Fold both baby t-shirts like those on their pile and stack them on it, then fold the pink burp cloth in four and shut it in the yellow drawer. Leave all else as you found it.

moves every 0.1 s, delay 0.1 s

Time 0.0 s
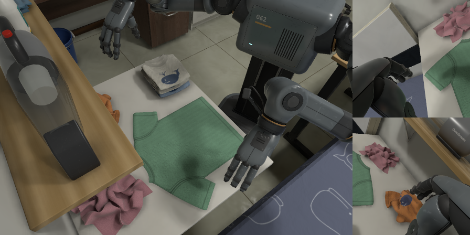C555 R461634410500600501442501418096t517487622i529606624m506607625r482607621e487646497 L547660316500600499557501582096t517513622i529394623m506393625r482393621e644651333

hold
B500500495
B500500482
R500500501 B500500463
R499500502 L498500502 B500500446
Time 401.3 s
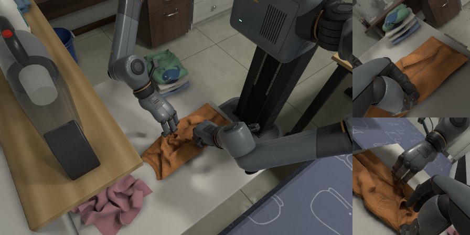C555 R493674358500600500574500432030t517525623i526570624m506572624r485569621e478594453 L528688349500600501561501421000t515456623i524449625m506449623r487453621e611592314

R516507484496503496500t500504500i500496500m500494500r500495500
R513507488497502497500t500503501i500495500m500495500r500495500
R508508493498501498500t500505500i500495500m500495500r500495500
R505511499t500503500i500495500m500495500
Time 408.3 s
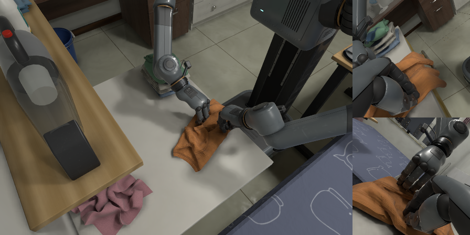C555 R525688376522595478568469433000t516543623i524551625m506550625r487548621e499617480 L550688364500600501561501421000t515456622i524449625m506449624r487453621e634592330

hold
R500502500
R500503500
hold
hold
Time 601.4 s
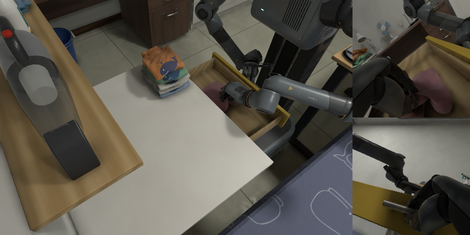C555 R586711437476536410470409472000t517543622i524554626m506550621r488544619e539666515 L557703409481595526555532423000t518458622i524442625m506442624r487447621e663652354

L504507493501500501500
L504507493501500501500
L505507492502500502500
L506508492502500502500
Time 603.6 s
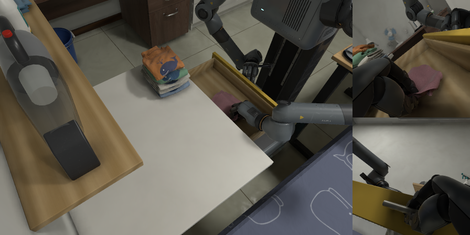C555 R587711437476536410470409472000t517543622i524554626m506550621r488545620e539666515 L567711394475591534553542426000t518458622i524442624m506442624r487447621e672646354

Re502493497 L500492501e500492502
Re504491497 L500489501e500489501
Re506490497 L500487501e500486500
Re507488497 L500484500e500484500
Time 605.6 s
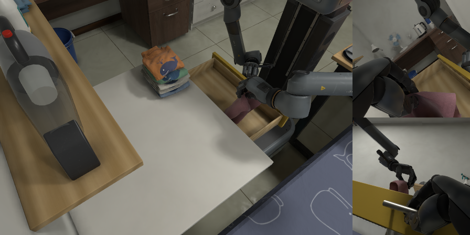C555 R587711437476535410470409472000t517543622i524554625m506550621r488544619e564643504 L567678394476591534553542426000t518458622i524442624m506442624r487447621e672613355

hold
hold
hold
hold
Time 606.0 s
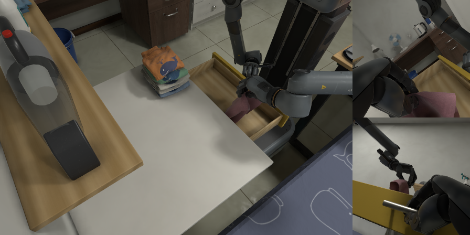C555 R587711437476536410470409472000t517543622i524554625m506550621r488545620e565642503 L567677394476591534553542426000t518458622i524442624m506442624r487447621e672612355

hold
hold
hold
hold
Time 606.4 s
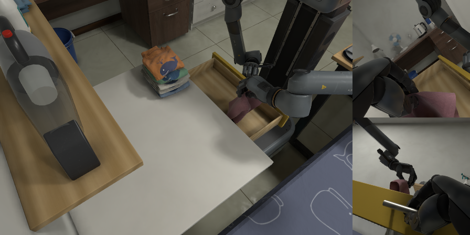C555 R587711437476536410470409472000t517543622i524554625m506550621r488545620e565642503 L567677394476591534553542426000t518458622i524442624m506442624r487447621e672612355

hold
hold
hold
hold
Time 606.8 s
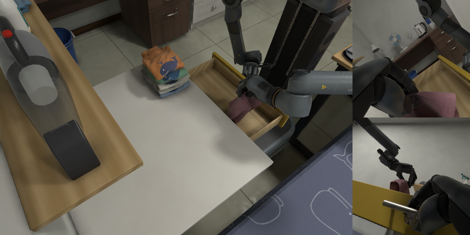C555 R587711437476536410470409472000t517543622i524554625m506550621r488545620e565642503 L567677394476591534553542426000t518458622i524442624m506442624r487447621e672612355

hold
hold
hold
hold
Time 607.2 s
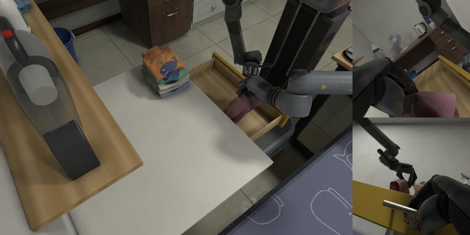C555 R587711437476536410470409472000t517543622i524554625m506550621r488545620e565642503 L567677394476591534553542426000t518458622i524442624m506442624r487447621e672612355

hold
hold
hold
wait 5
L500499500498500499500
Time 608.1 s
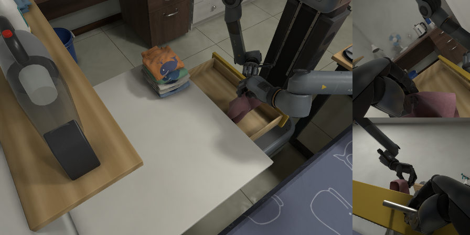C555 R587711437476536410470409472000t517543622i524554625m506550621r488545620e565642503 L567677394476591534553542426000t518458622i524442624m506442624r487447621e672612355

L501498500496500497500
L502497500495500496500
L502497500493500495500
L502497499492500495500
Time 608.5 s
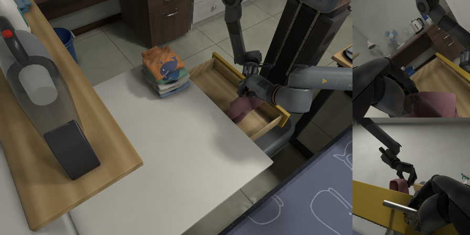C555 R587711437476536410470409472000t517543622i524554625m506550621r488545620e565642503 L568676393480594529554535424000t518458622i524442624m506442624r487447621e672610353

L502496499491500494500
L502497499490500493500
L502497499490500493500
L503496499491500493500
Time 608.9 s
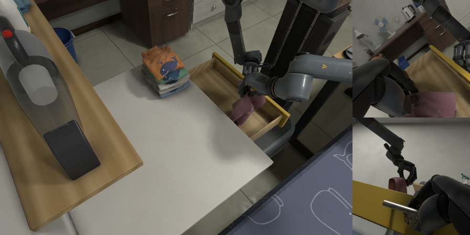C555 R587711437476536410470409472000t517543622i524554625m506550621r488545620e565642503 L569675392489598515557519420000t518458622i524442624m506442624r487447621e670607350

L503496499491500493500
L502497499491500494500
L501498500492500495500
L502498500494500496500
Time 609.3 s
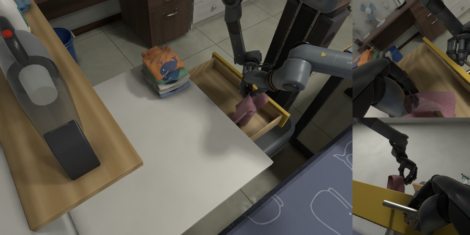C555 R587711437476536410470409472000t517543622i524554625m506550621r488545620e565642503 L570674391498600503558504419000t518459622i524442624m506442624r487447621e668607349

L501498499495500497500
L500499500497500498500
hold
hold
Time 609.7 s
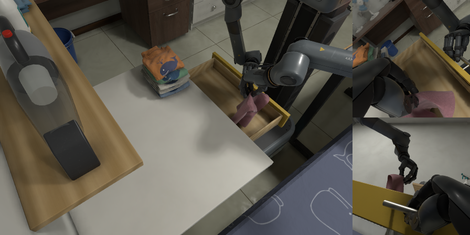C555 R587711437476536410470409472000t517543622i524554625m506550621r488545620e565642503 L571673391503600496558495419000t518459622i524442624m506442624r487447621e666608348

hold
hold
hold
L501500501
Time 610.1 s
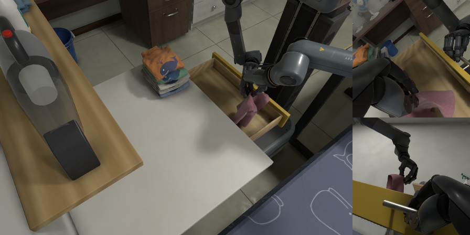C555 R587711437476536410470409472000t517543622i524554625m506550621r488545620e565642503 L571673391503600496558495419000t518459622i524442624m506442624r487447621e666608348

hold
hold
hold
hold
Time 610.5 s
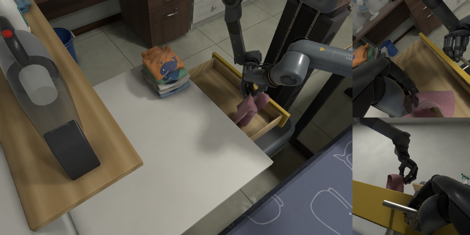C555 R587711437476536410470409472000t517543622i524554625m506550621r488545620e565642503 L571673391503600496558495419000t518459622i524442624m506442624r487447621e666608348

hold
hold
hold
hold
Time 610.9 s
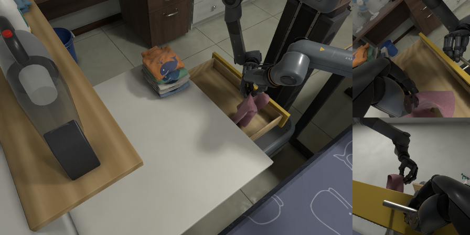C555 R587711437476536410470409472000t517543622i524554625m506550621r488545620e565642503 L571673391503600496558495419000t518459622i524442624m506442624r487447621e666608348

hold
L499505502499500499500
L497509503498500498500
L497510505497500498500
L496509506497500498500
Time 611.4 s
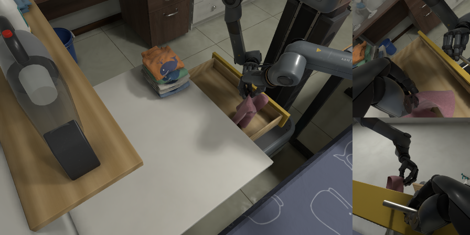C555 R587711437476536410470409472000t517543622i524554625m506550621r488545620e565642503 L570676392505600494558493419000t518459622i524442624m506442624r487447621e665610349

L495508507497500498500
L494506508
L493505510498500499500
L492505512497500499500
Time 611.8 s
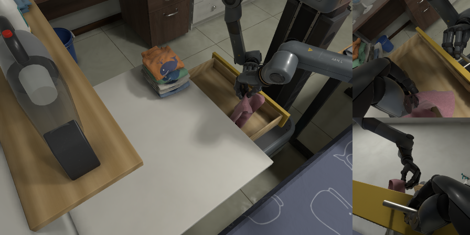C555 R587711437476536410470409472000t517543622i524554625m506550621r488545620e565642503 L569679394507599491558489419000t518459622i524442624m506442624r487447621e661615351

L491504514498500499500
L490504514498500499500
L490505514498500498500
L491506513498500498500
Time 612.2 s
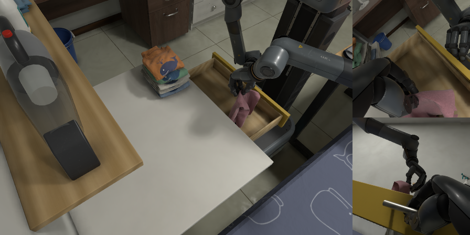C555 R587711437476536410470409472000t517543622i524554625m506550621r488545620e564642503 L564681400509599487558484420000t518459622i524442624m506442624r487447621e655620353

L491508512498500498500
L492509512497500498500
L492510512497500498500
L492510511497500499500
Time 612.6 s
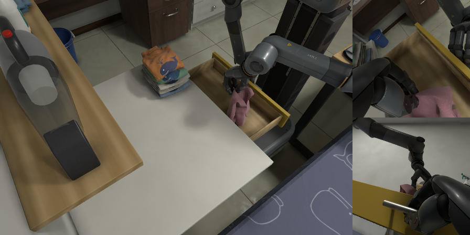C555 R587711437476536410470409472000t517543622i524554625m506550621r488545620e564642503 L561685405512598483557479421000t518459622i524442624m506442624r487447621e648625357

L493510511497500498500
L493511511497500498500
L493511510497500498500
L493510509497500498500
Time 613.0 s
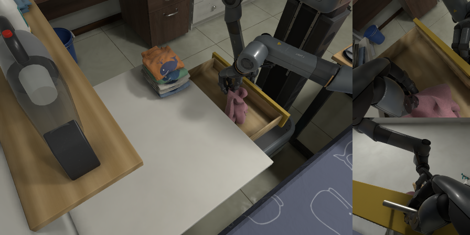C555 R587711437476536410470409472000t517543622i524554625m506550621r488545620e564642503 L557690410515597479557474422000t518459622i524442624m506442624r487447621e642629360

L494510509498501499500
L494509509498501499500
L495509508498500499500
L495509507497499499500
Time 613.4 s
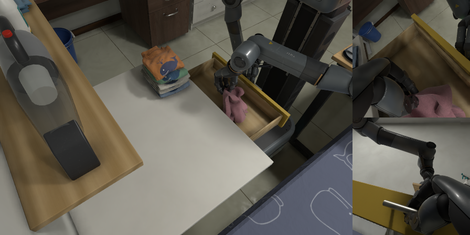C555 R587711437476536410470409472000t517543622i524554625m506550621r488545620e564642503 L555694413517595475555470422000t518459622i524442624m506442624r487447621e637631364

L495509507498500498500
L496508507498500499500
L498505504499500499500
hold
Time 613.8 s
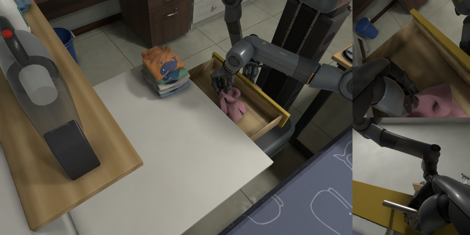C555 R587711437476536410470409472000t517543622i524554625m506550621r488545620e564642503 L553698416519594472555466424000t518459622i524442624m506442624r487447621e633633367

hold
hold
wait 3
L501496499501500501500
L502491497503500502500
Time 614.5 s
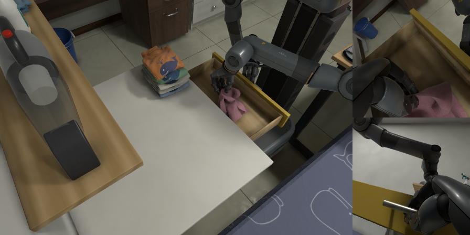C555 R587711437476536410470409472000t517543622i524554625m506550621r488545620e564642503 L553698416520594473555466424000t518459622i524442624m506442624r487447621e632633367

L502489496504500503500
L502489496503500503500
L502489497503500503500
L503489497504499502500
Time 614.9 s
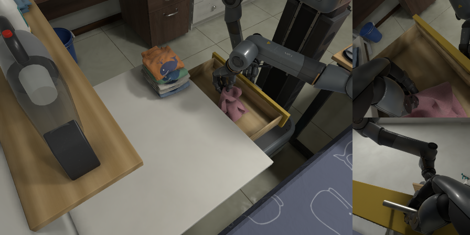C555 R587711437476536410470409472000t517543622i524554625m506550621r488545620e564642503 L554694415516596477556472422000t518459622i524442624m506442624r487447621e636632364

L503488497504499502500
L503487496504500503500
L502486496504500503500
L503486496504499502500
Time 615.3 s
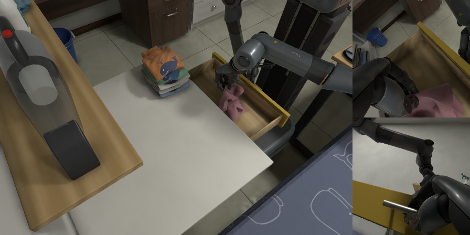C555 R587711437476536410470409472000t517543622i524554625m506550621r488545620e565642503 L555688413512598483558479421000t518458622i524442624m506442624r487447621e640630362

L503485496504499502500
L503485496503499503500
L503485496503499502500
L503484496503498502500
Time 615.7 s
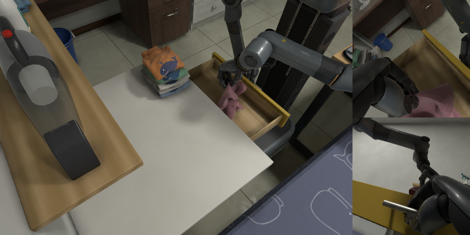C555 R587711437476536410470409472000t517543622i524554625m506550621r488545620e564642503 L556682412508599488559486421000t518458622i524442624m506442624r487447621e645628359

L502483496503498502500
L502481496503498502500
L503480496502497502500
L503479496502496502500
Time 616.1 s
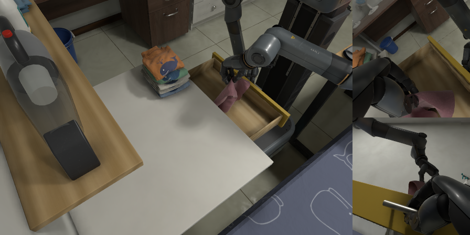C555 R587711437476536410470409472000t517543622i524554625m506550621r488545620e564642503 L557675410505600493562491422000t518458622i524442624m506442624r487447621e649625357

L502477495502495501500
L501477495502494501500
L500478495502492502500
L500478495502491502500
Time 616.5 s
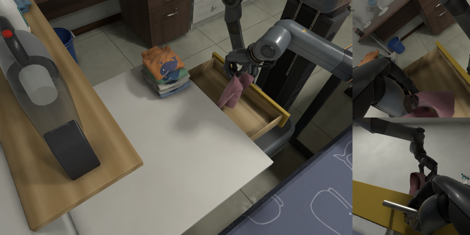C555 R587711437476536410470409472000t517543622i524554625m506550621r488545620e564642503 L558665408503600497568495426000t517458622i524442624m506442624r487447621e653623355

L500480495501491501500e508501504
L500483495501491501500e510507512
L498486495501491502500e513528542
L498490495501490502500e512540567
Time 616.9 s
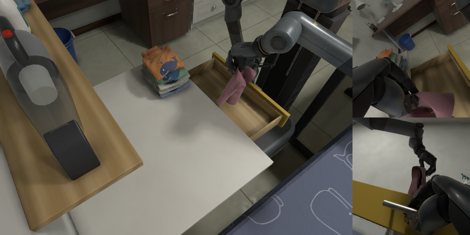C555 R587711437476536410470409472000t517543622i524554625m506550621r488545620e565642503 L558656406501600500577499436000t517458622i524442624m506442624r487447621e657623358

L499495496e506527552
Le501509521
hold
L500501500m500505498
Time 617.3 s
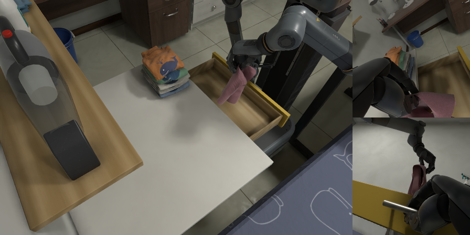C555 R587711437476536410470409472000t517543622i524554625m506550621r488545620e565642503 L557654404499600501582501443000t517458622i524442624m506442624r487447621e660634377

hold
L499499499500497500500
L495496495500491500500
L491494490500486501500
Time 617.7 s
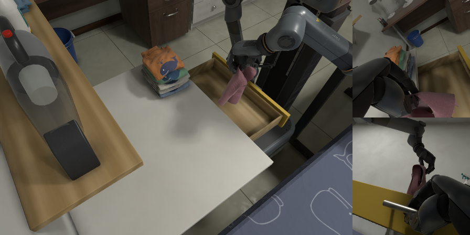C555 R587711437476536410470409472000t517543622i524554625m506550621r488545620e565642503 L557654404499600501583501445000t517458622i524442624m506442624r487447621e660634377

L487494487501484501500
L484495485501483501500
L482496484500482501500
L481496484500481501500
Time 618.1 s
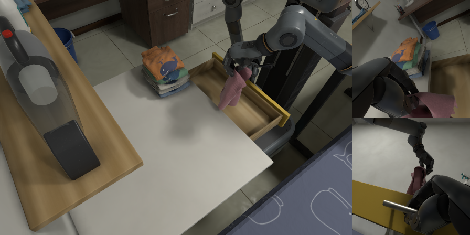C555 R587711437476536410470409472000t517543622i524554625m506550621r488545620e565642503 L552652399498600502594503465000t517458622i524442624m506442624r487447621e658636381

L480496483500481501500
L479497483499482501500
L480498484499483501500
L480499485499484501500
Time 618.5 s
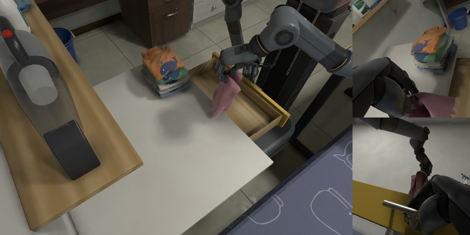C555 R587711437476536410470409472000t517543622i524554625m506550621r488545620e565642503 L545650392496600501599504489000t517458622i524442624m506442624r487447621e651639384

L481499485500486501500
L482499486500488502500
L483500487499488502500
L483500487499489501500
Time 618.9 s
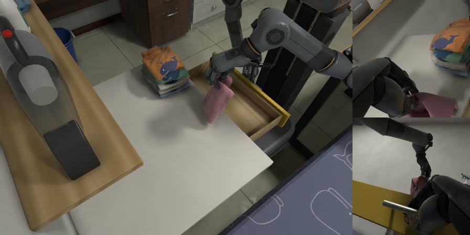C555 R587711437476536410470409472000t517543622i524554625m506550621r488545620e565642503 L535650385494600500599506514000t517458622i524442624m506442624r487447621e643641387

L483500488499490501500
L483500488499490501500
L484500488499491501500
L484500488500491501500e486498492
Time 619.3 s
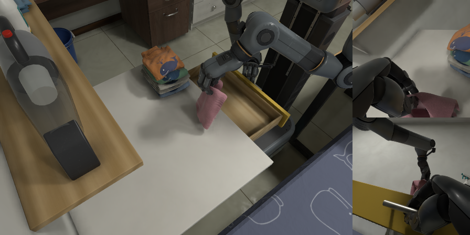C555 R587711437476536410470409472000t517543622i524554625m506550621r488545620e565642503 L528650379493600498595507529000t517458622i524442624m506442624r487447621e636641388

L484501489500492501500e487497486
L485501489499492501500e487497491
L485501490499493501500
L485501491499494501500
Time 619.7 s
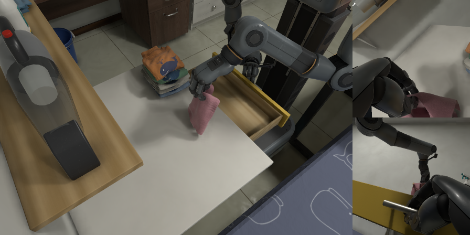C555 R587711437476536410470409472000t517543622i524554625m506550621r488544619e564642503 L521650374492600497591508541000t517458622i524442624m506442624r487447621e630640384

L486501491500494501500e489495489
L487501490500494501500e490494483
L488502490499495501500e490495490
L490501493499496501500e491497497
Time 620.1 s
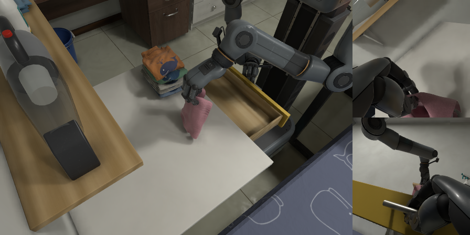C555 R587711437476536410470409472000t517543622i524554625m506550621r488545620e565642503 L515651369491600496586510549000t517458622i524442624m506442624r487447621e624638380

L494500497
hold
hold
hold
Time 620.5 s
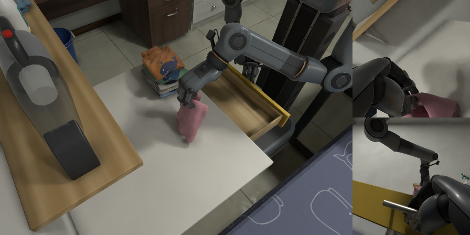C555 R587711437476536410470409472000t517543622i524554625m506550621r488545620e565642503 L512651367491599495585511552000t517458622i524442624m506442624r487447621e622638380

hold
hold
hold
hold
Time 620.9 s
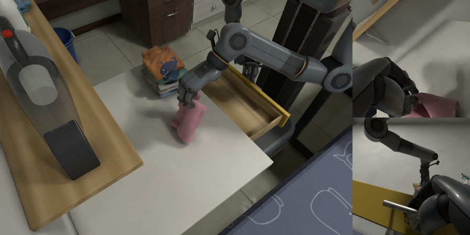C555 R587711437476536410470409472000t517543622i524554625m506550621r488545620e565642503 L512651367491599495585511552000t517458622i524442624m506442624r487447621e622638380

hold
hold
hold
L501504501500498501500
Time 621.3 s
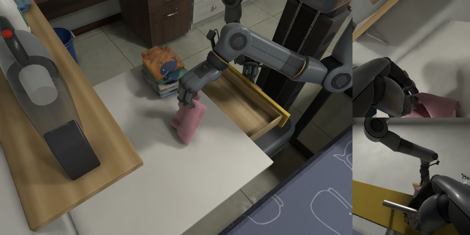C555 R587711437476536410470409472000t517543622i524554625m506550621r488545620e565642503 L512651367491599495585511552000t517458622i524442624m506442624r487447621e622638380

L503507502499497502500
L505508504498497502500
L505508505498498503500
L507507506498499503500
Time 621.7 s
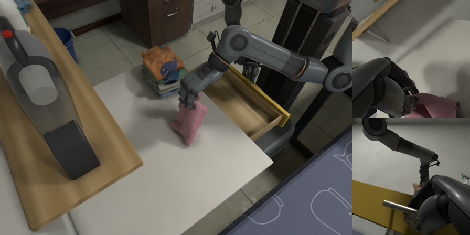C555 R587711437476536410470409472000t517543622i524554625m506550621r488545620e564642503 L513653368489599493582513555000t517458622i524442624m506442624r487447621e624639381

L509506507498498502500
L511505508498498502500
L513505509498499503500
L514505510498499503500
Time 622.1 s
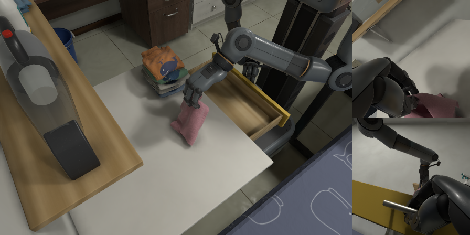C555 R587711437476536410470409472000t517543622i524554625m506550621r488545620e564642503 L516656371485598490580518557000t517458621i524442624m506442624r487447621e630640384

L515506511498499503500
L514506511498499503500
L514507511498500503500
L513508510498500503500
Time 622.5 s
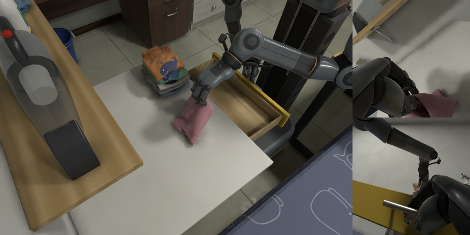C555 R587711437476536410470409472000t517543622i524554625m506550621r488545620e564642503 L523659375481597486579524557000t517458621i524442624m506442624r487447621e638641387

L514510510497500504500
L514511510497500504500
L514511510497500504500
L513511510497500504500e520497503
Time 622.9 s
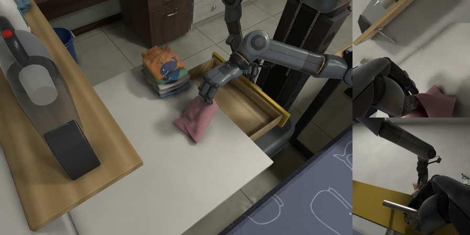C555 R587711437476536410470409472000t517543622i524554625m506550621r488545620e564642503 L528663379475595482577530556000t517458621i524442624m506442624r487447621e648641390

L513512510497500504500e520496502
L514512510497500505500e520496504
L514512510496500505500
L515511511496500506500
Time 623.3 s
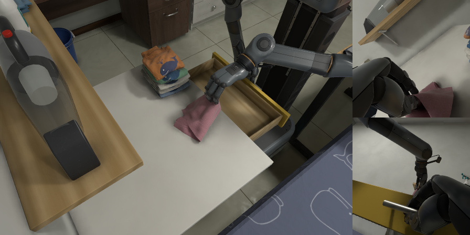C555 R587711437476536410470409472000t517543622i524554625m506550621r488545620e565642503 L534667383469592478575538554000t517458621i524442624m506442624r487447621e656640392

L514511511496500506500
L514512510496500506500
L513511509496500506500
L512511509496500506500
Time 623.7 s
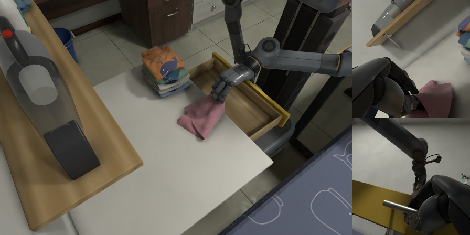C555 R587711437476536410470409472000t517543622i524554625m506550621r488545619e564642503 L540672387461588472571548551000t517458621i524442624m506442624r487447621e664638394

L512512509496500505500
L511512509496500505500
L510512508496500506500
L509512506497500505500
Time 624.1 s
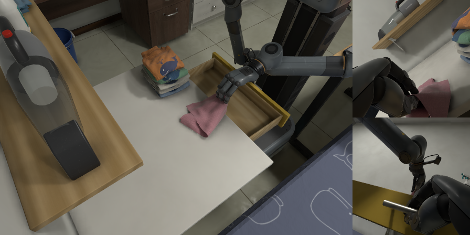C555 R587711437476536410470409472000t517543622i524554625m506550621r488545620e564642503 L545677391454582467567557548000t517458621i524442624m506442624r487447621e669636394

L507512505497499505500
L506512504497499505500
L504513504497500504500
L503512502497501503500
